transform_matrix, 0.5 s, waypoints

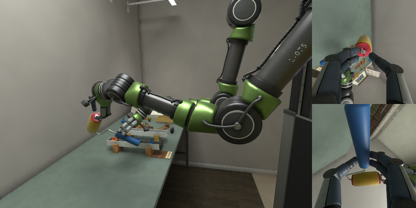R 615 -228 192, 55 78 -30, -44 57 69, 22, tips 0 -21 144, 12 18 146, -12 18 146. L 692 -169 316, 40 -57 -72, 60 -42 67, 22, tips 0 20 146, 12 -19 147, -12 -19 146. Base. Camera 470 563 507, -3 -97 -23, -100 4 -4
right matrix: -0.712 -0.441 0.546 0.615 0.246 0.572 0.783 -0.228 -0.658 0.692 -0.299 0.192; gripper: 0.022; thumb: 0.000 -0.021 0.144; index: 0.012 0.018 0.146; middle: -0.012 0.018 0.146
left matrix: 0.691 0.605 0.396 0.692 0.700 -0.425 -0.574 -0.169 -0.178 0.674 -0.717 0.316; gripper: 0.022; thumb: 0.000 0.020 0.146; index: 0.012 -0.019 0.147; middle: -0.012 -0.019 0.146
base: 0.000 0.000 0.000

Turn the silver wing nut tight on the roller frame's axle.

right matrix: -0.697 -0.443 0.564 0.615 0.264 0.572 0.776 -0.226 -0.666 0.690 -0.282 0.191; gripper: 0.007; thumb: 0.000 0.010 0.129; index: 0.012 -0.007 0.134; middle: -0.012 -0.009 0.133
left matrix: 0.595 0.694 0.404 0.692 0.755 -0.311 -0.578 -0.170 -0.276 0.649 -0.709 0.318; gripper: 0.021; index: 0.012 -0.018 0.146
